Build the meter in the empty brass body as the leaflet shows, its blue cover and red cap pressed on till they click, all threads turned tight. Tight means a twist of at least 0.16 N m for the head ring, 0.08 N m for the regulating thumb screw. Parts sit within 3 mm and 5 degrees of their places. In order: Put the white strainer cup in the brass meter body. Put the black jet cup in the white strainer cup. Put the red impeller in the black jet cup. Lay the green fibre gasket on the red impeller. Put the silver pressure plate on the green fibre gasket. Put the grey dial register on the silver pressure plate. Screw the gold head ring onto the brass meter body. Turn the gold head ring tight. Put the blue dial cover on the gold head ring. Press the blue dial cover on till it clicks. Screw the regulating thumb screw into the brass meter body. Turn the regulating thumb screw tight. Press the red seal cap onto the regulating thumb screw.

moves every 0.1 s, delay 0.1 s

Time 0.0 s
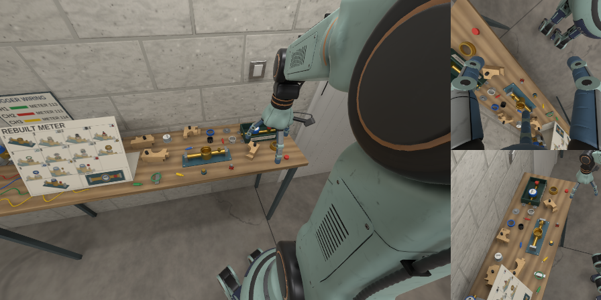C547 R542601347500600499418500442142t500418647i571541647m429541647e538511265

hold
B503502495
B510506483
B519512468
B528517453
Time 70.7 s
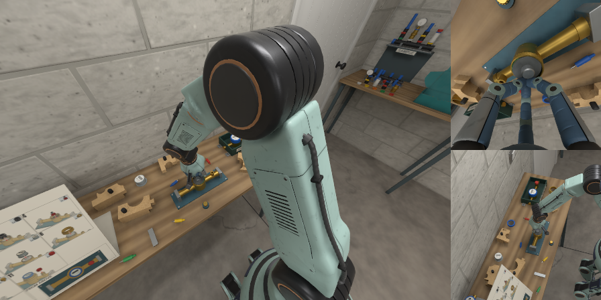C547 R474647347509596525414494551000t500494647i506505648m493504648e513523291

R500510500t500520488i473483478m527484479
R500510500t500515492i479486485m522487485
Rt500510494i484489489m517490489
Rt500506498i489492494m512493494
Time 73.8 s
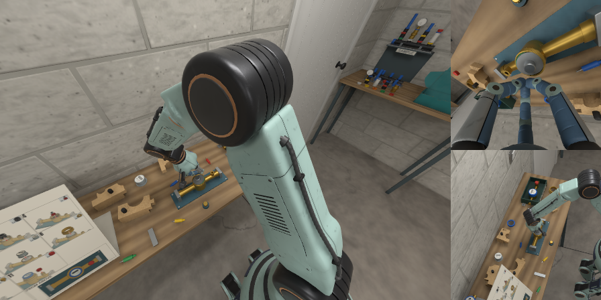C547 R473642347528592526412513546000t500491646i506504646m493503647e507526291

R498496494486477500500i510506501
R498499492486476499500t500497500
R497501492487476497500m499501500
R497501493487477496500
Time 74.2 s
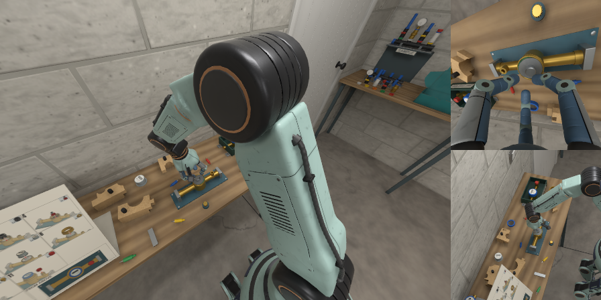C547 R472641344521597515403519512027t500479647i518510646m481510647e510524291

R498501496489482496500
R499501498492487497500
R499501499496493499500
hold
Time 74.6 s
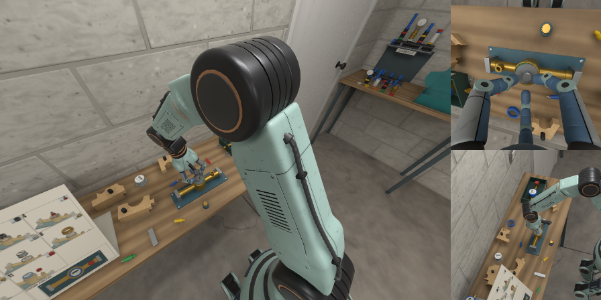C547 R471641341523597505405523480027t500478647i519511646m481511647e508526293

hold
R501500500
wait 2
R501503500
R502507500
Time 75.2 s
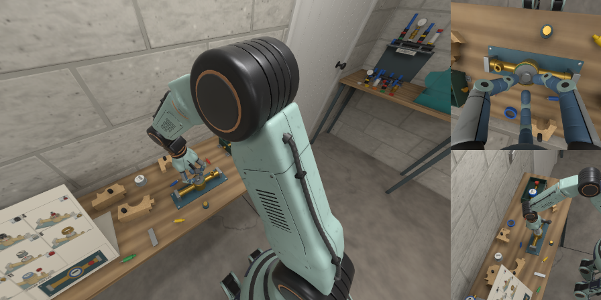C547 R472641341523597505405523479027t500478647i519511646m481511647e509526293

R503511500
R503512500
R502510501
R502507501
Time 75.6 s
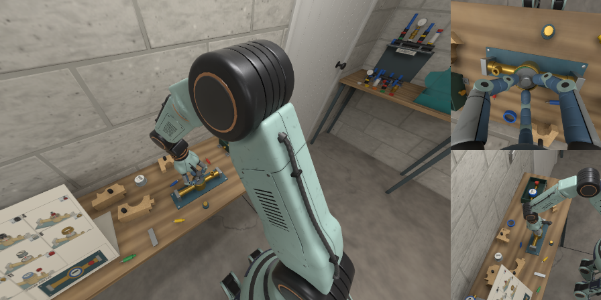C547 R473645341523597505405523479027t500478647i519511646m481511647e508527295

hold
hold
hold
Rt500505500i496498500m504498500
hold
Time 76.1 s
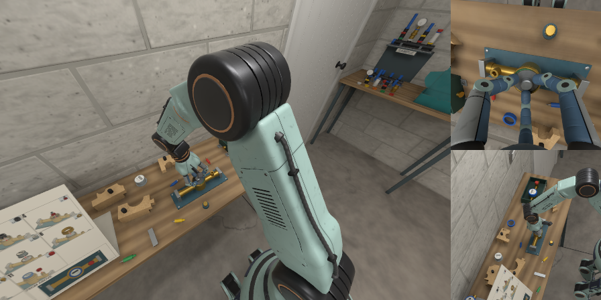C547 R473647341523597505405523479027t500478647i519511646m481511647e507528295

Rt500505500i496498500m504498500
Rt500505500i496498500m505497500
R500499500t500505500i500499500m501500500
Rt500502499i498498499m503498498
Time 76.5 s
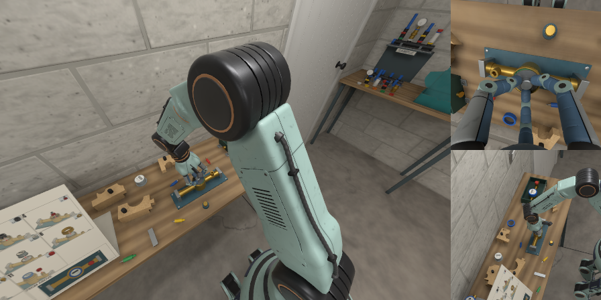C547 R473647341523597505405523479018t500484647i515509647m485509647e507528295

R499499500t500504497i493496496m508496495
R499497500t500507496i488493494m512493494
R498489501t500508496i488494494m511493494
R495482505
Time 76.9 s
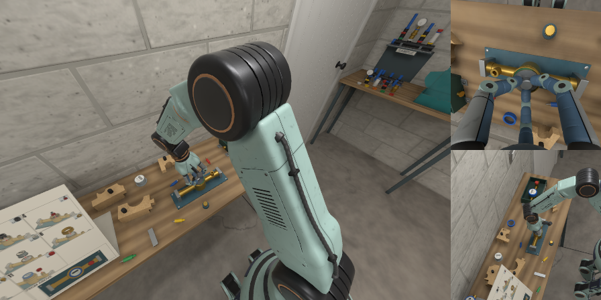C547 R473646341523597505405523479016t500485646i515508646m486508646e507528295

R490482517500503501500m510494495
R486487529500507503500
R484496537499513506500
R484506539499518508500
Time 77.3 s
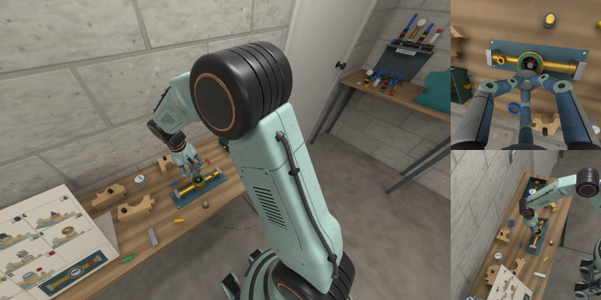C547 R469639348521598504404521484016t500485646i514508646m486508646e507529297

R486517535500521509500
R489526528501521510500
R493534517502520510500
R498536508503517508500
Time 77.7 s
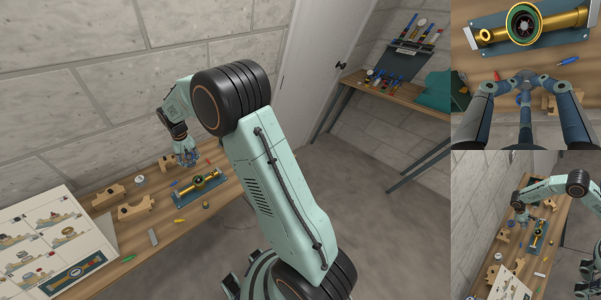C547 R462646363509600498401509512016t500485646i514508646m486508646e504537307

R500529502502511505500
R500520500501505503500
R500510499m511495495
hold
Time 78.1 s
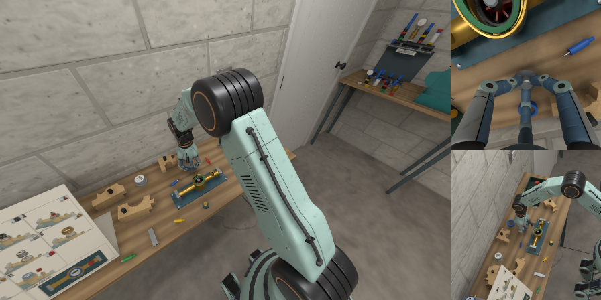C547 R461658365500600500404500530016t500485646i514508646m486508646e503542312

hold
hold
R500503500
R500506500
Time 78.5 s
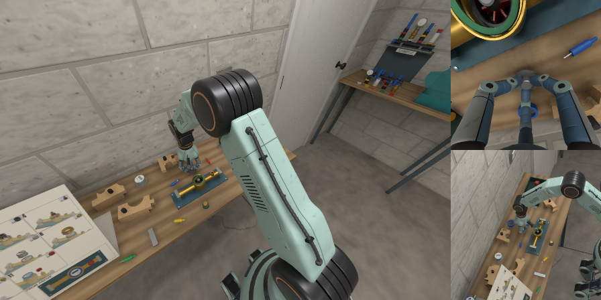C547 R461659365500600500404500530016t500485646i514508646m486508646e503542312

R500507500
R500507500
hold
hold
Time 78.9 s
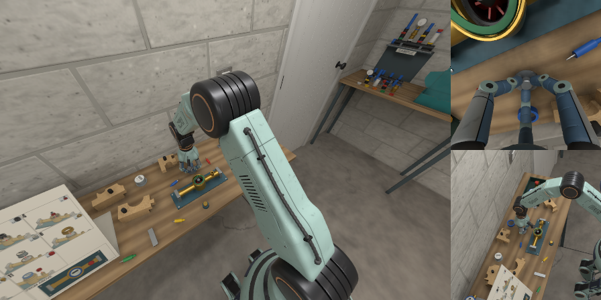C547 R461662365500600500404500529016t500485646i514508646m486508646e502543313

R500500500t500506497i492495496m508497496
R500499500t500502499i497498499m503499499
R500499500t500499500i501501500m499500500
Rt500497500i503502500m497501500
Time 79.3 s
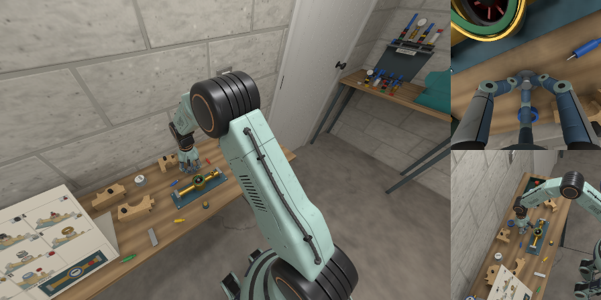C547 R461662365500600500404500529017t500484646i515509647m485508647e503543312

Rt500495500i504503500m496502500
Rt500494500i505503500m495503500
Ri503501500m497502500
hold
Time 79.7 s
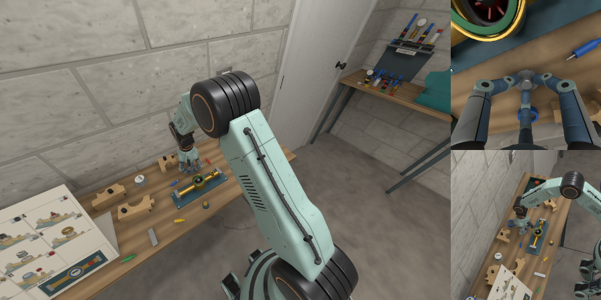C547 R461662365500600500404500529028t500478646i519511647m481511647e503543312

R500497500
R500487500
R501474499500501500500
R503462496500504500500
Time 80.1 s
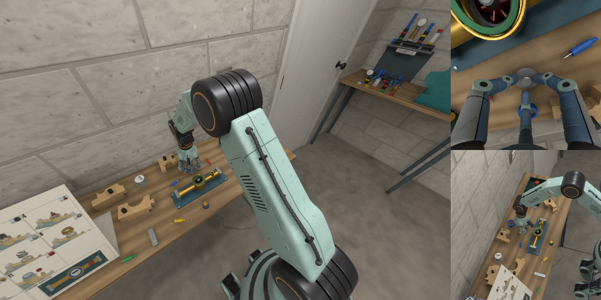C547 R462658365500600500404500530030t500477646i520511646m480511647e503542311

R508457491500508500500
R517466479500515500500
R526480468499520500500
R531493462499522500500
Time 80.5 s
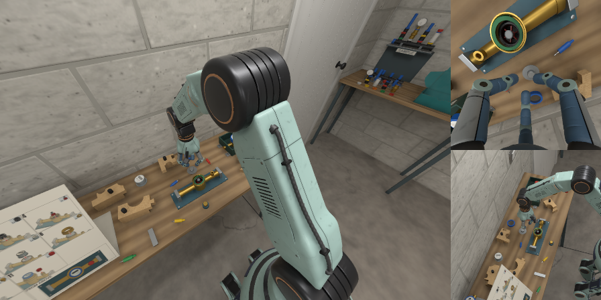C547 R467643358500600501411499545030t500477646i520511646m480511647e510531303

R531500463500523500500
R524503471500520499500
R515504481499515499500
R507503491499508500500
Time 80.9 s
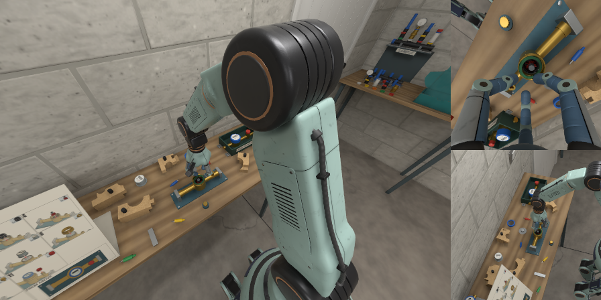C547 R479643343500600501431500572030t500477646i520511646m480511647e518522292

hold
hold
R500500500
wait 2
Ri500501500
Rt500491503i507505503m493505503
Rt500472506i524514506m476514506
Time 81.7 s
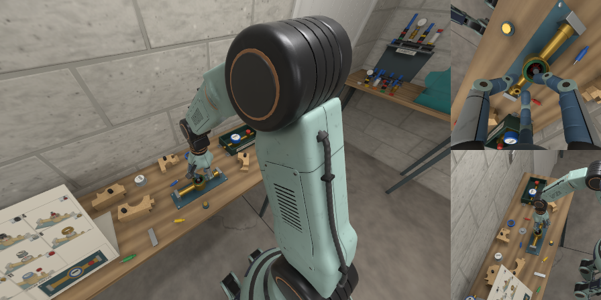C547 R480643343500600500432500573030t500477646i520511646m480511647e519521292

Rt500455503i540523503m460523503
Rt500456498i542524497m458524497
Rt500467494i530517494m470517494
hold
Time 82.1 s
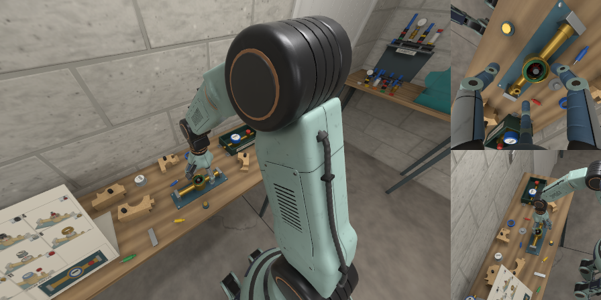C547 R480643343500600500432500573113t500434651i556532652m445532652e519521292

hold
Ri502501499
Rt500501500
Rt500506501i495497500m505497500
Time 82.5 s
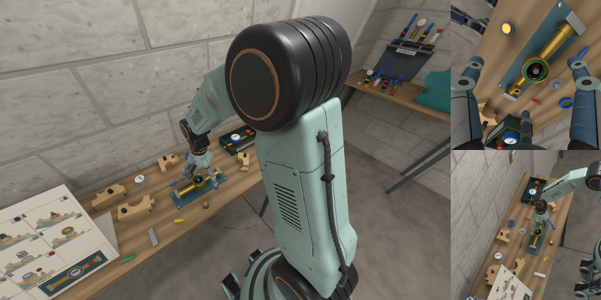C547 R480643343500600500432500573142t500417646i571541647m429541647e519521292

R500500500500501500500t500514500i490494500m510494500
Ri490494500m510494500
R500500499500501500500t500509499i491495499m509495499
R500500499500502500500t500506500i491495500m509495500
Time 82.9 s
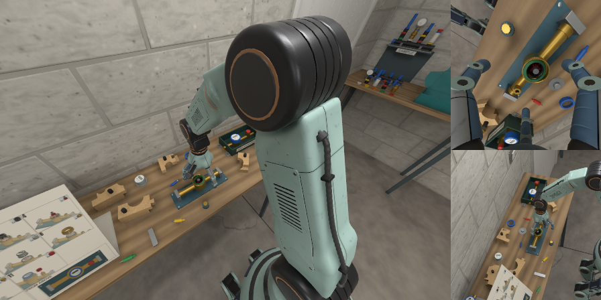C547 R480643343500600500433500574125t500430647i562536647m439535647e519521292

Rt500505500i490494500m510495500
R500500500500501500500t500505500i490494500m510494500
R500500500500502500500t500506500i490494500m510494500
Rt500507500i490494500m510494500
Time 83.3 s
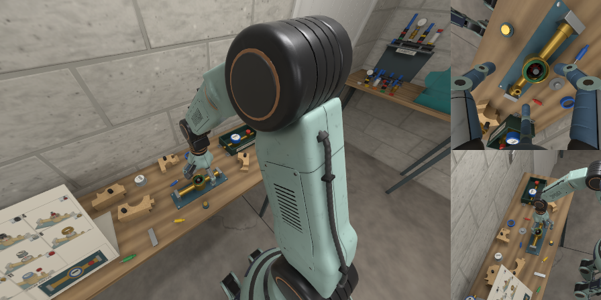C547 R480643342500600500434500575103t500437647i550529647m450529647e519521292

R500500500500501500500t500508500i490494499m510494499
R500500500500502500500t500509500i490494495m510494495
Rt500509500i490494490m510494490
R500500499500501500500t500509500i489494487m511494487
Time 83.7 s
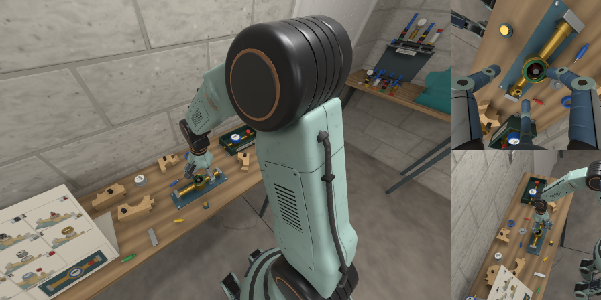C547 R480643342500600500437500577074t500448647i536521644m464521644e519521292

R500500499500501500500t500511495i490494491m510495491
R500501500500502500500t500512490i490495495m510495495
Rt500512488i491495499m509495499
R500500500500501500500t500512491i495497500m505497500
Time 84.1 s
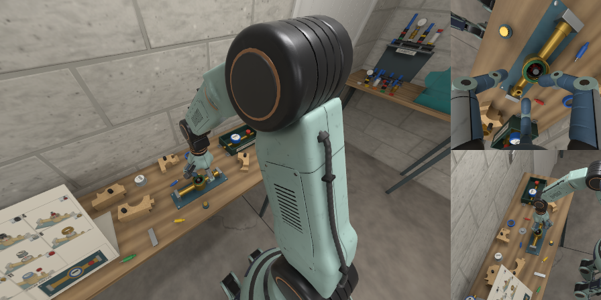C547 R480643342500600500438500578049t500460642i525514633m475515633e519521292

R500500499500502500500t500509495i496497500m504497500
Rt500507498i496498500m504497500
R500501500500501500500t500505500
R500501500500502500500t500505500
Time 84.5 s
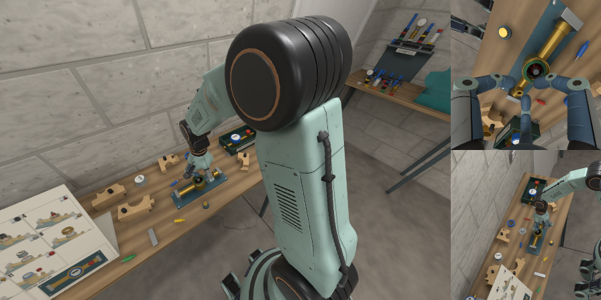C547 R480643342500600500440500580030t500473633i519511633m482511633e519521291

R501501500t500506500
R500501500500501500500t500505498i496497497m505498497
R500501500500501500500t500503500i500499500m500500499
R500502500500502500500i501500500m499501500
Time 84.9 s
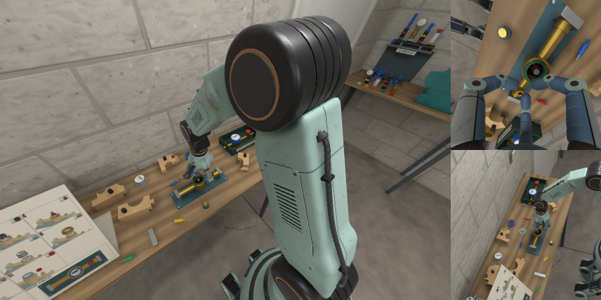C547 R480644342500600500442500581022t500480632i516509632m485509632e519521292

hold
R500502499500501500500
R500502499500502500500
hold
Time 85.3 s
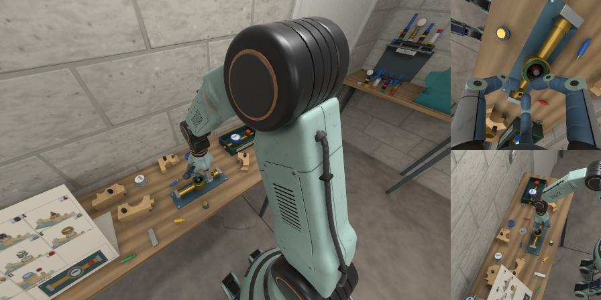C547 R480644342500600500443500582022t500481633i517509632m484510632e518522292

R500502500500501500500
R500502500500501500500
R500502500500502500500
R501502499
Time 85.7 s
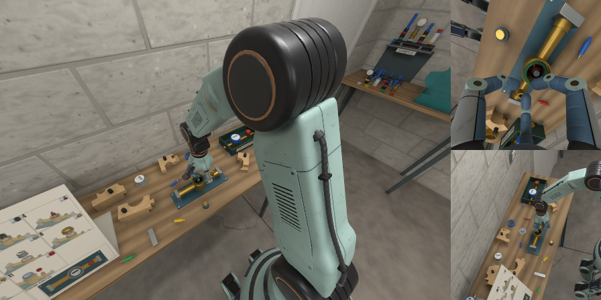C547 R480645342500600500445500584022t500481633i517509632m484510632e518522292

R501503499500501500500
R500503500500502500500
hold
hold
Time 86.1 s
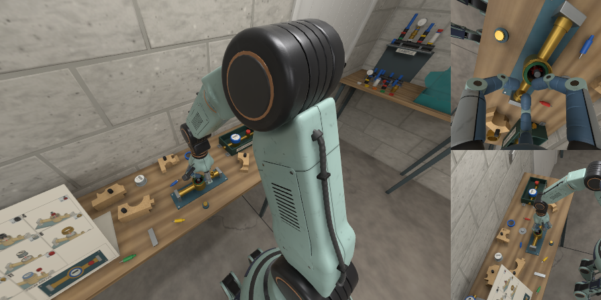C547 R480646341500600500447500585022t500481633i517509632m484510632e518522293

hold
hold
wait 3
R499500500498489498500t500502499i498499499m502499499
R498501500496476497500t500507496i491495495m508495495
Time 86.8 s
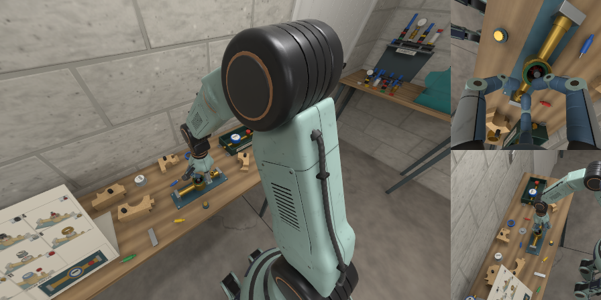C547 R480646342500600500446500584022t500481633i517509632m484510632e518522293

R495501501495467495500t500502499i498499499m502499499
R494502500495461493500t500507497i491495495m508495495
R493503499496458492500t500500502i501501503m499500503
R494504499497459492500t500503499i495497498m505497498
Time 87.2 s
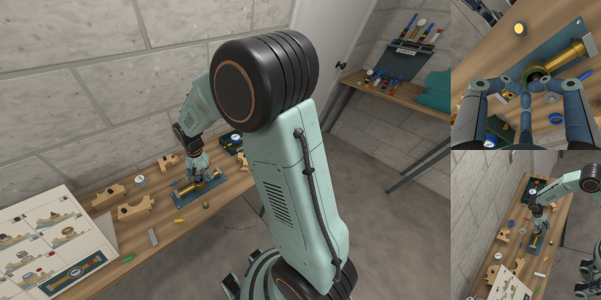C547 R478647341510599495412511545008t500487630i510505629m490506629e514525296

R497504500498466493500t500497502i503502503m497502503
R499505500499473494500t500499501m498501502
R500503500500485496500t500499502i503502503m497502503
R500502500500495499500t500500501
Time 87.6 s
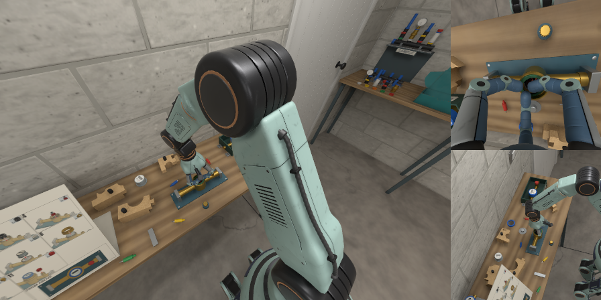C547 R477649341522598500402522499011t500486632i512507632m488507632e509528297

hold
hold
hold
R501502500
R501504500
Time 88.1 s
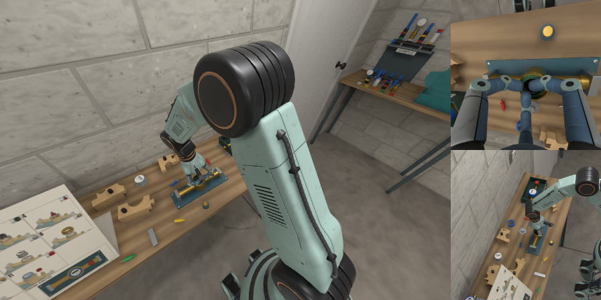C547 R477649341522598500402522499012t500486633i512507633m488507633e509528297

R501505500
R501505500
R501504500
R501503500
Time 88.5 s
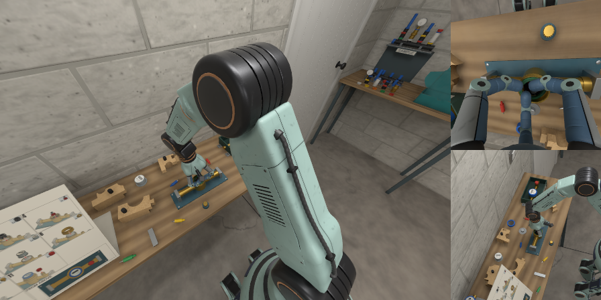C547 R478651341521598500402521499012t500486633i512507633m488507633e508529297

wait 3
R500501500t500499501
R500499500
R501499500m499500501
R502499500
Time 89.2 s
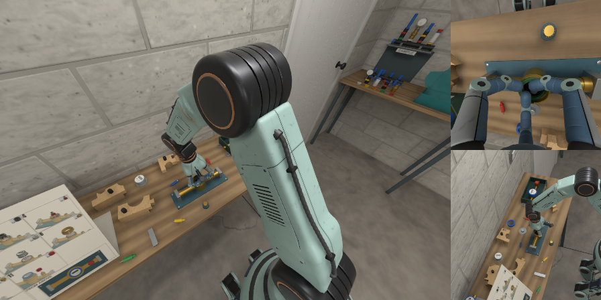C547 R478651342522598500402522499012t500486633i512507633m488507633e508529297

R502501500
R502503500
hold
hold
R501502499
